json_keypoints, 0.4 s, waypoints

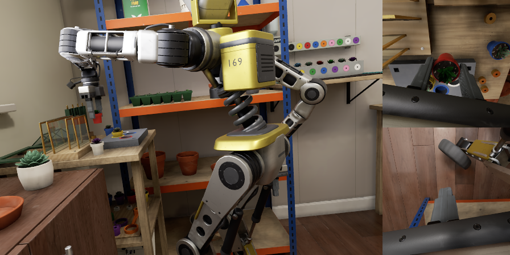R -24 -271 528, -9 11 -99, 64 77 3, 0. L 554 170 948, 0 0 -100, 42 -91 0, 43. Base. Camera -428 761 1033, 62 -77 -17, -78 -61 -10
{"right": {"points": [-13.9, -284.6, 646.7, -30.5, -278.6, 527.6, -17.8, -263.2, 528.3]}, "left": {"points": [553.5, 169.6, 1068.1, 567.3, 141.0, 948.1, 540.9, 198.4, 948.1]}, "base": [0.0, 0.0, 0.000]}

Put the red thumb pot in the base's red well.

{"right": {"points": [-14.1, -284.6, 646.8, -30.8, -278.8, 527.7, -17.9, -263.2, 528.4]}, "left": {"points": [459.6, 165.0, 1089.6, 472.0, 137.7, 969.6, 447.0, 192.2, 969.6]}}
